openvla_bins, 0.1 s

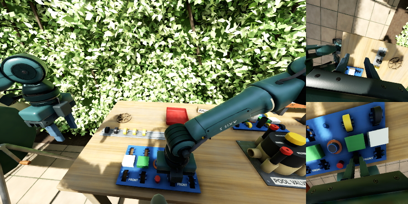R 71 267 365, 3 84 54, 100 1 -8, 15. L -295 99 348, 0 85 52, 8 -52 85, 45. Base. Camera 463, 0 -85 -53

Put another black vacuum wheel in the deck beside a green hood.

128 130 129 128 128 128 0 128 128 128 128 128 128 104 128 128 128
